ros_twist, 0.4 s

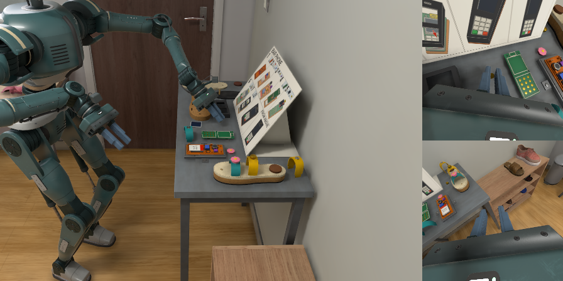R 445 -259 145, 81 -13 -57, -16 -99 0, 26. L 645 172 39, 72 -14 -68, -19 -98 0, 10. Base. Camera 908 -1060 749, -20 81 -55, 96 26 5

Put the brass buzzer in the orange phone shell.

right_twist: {linear: {x: 0.000, y: 0.000, z: 0.000}, angular: {x: 0.00, y: 0.00, z: 0.00}}
right_gripper: {position: 0.026}
left_twist: {linear: {x: 0.011, y: -0.202, z: 0.028}, angular: {x: 0.00, y: 0.00, z: -0.04}}
left_gripper: {position: 0.009}
cmd_vel: {linear: {x: 0.000, y: 0.000}, angular: {z: 0.000}}
